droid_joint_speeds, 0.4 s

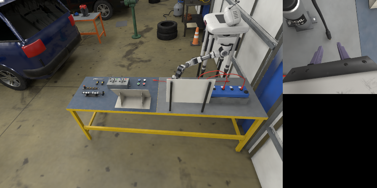R joints 91 67 -61 73 -129 83 -31, 625 -599 84, 31 -30 -90, -2 -95 31, 46. Torso joints 639. Base. Camera 2075 -694 1356, -70 -16 -69, -13 99 -10

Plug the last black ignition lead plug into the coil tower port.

[-0.02, 0.00, -0.01, -0.04, -0.01, -0.03, -0.01, 0.58, 0.000, 0.000, 0.000, 0.000]
